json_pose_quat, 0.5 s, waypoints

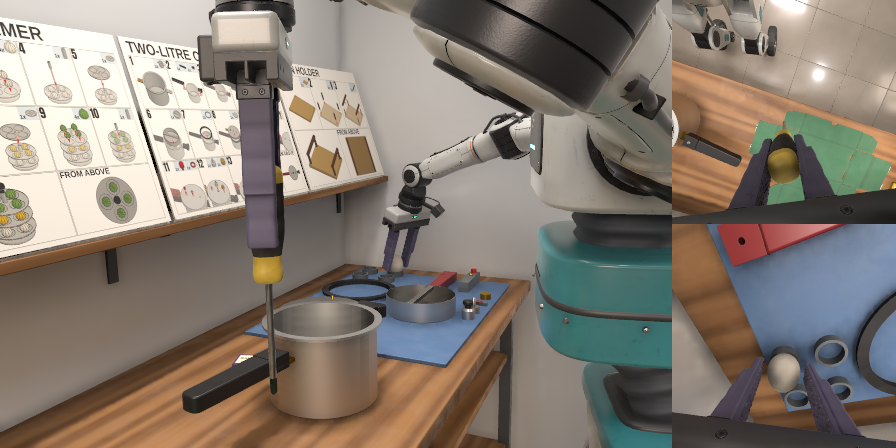R 450 -754 42, 26 -20 -95, 60 80 0, 55. L 382 330 328, 0 0 -100, -26 97 0, 29. Base. Camera 194 789 412, 26 -95 -16, -97 -26 -3
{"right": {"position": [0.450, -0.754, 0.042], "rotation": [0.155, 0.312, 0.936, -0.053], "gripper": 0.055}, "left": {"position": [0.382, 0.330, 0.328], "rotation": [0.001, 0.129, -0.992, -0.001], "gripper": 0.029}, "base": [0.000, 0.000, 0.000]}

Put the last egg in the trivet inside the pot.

{"right": {"rotation": [0.155, 0.315, 0.935, -0.054], "gripper": 0.052}, "left": {"position": [0.382, 0.329, 0.328], "gripper": 0.000}}
